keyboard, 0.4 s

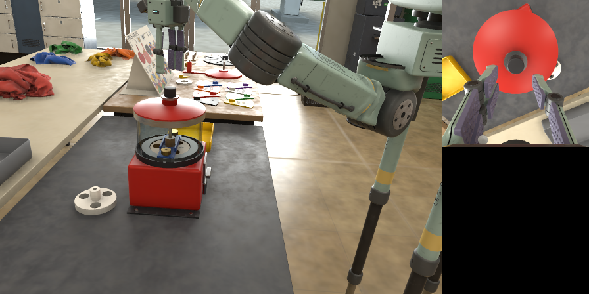R -116 195 885, 0 100 0, -53 0 -85, 46. Base. Camera 554, 2 42 91, 100 -6 0

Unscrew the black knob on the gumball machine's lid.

> d4 f16 s4
